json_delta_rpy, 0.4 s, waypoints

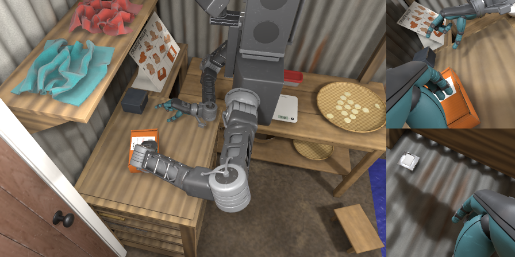R 394 73 181, 83 17 -53, 55 -8 83, 57, tips 15 -2 124, 15 96 125, 7 43 74, -10 40 66. L 365 333 196, 0 -1 -100, -27 96 -1, 73, tips 15 -3 124, 21 -91 125, 4 -90 125, -13 -91 122. Base. Camera 73 895 1216, 13 -59 -80, -98 -19 -2

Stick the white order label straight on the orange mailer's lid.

{"done": true}
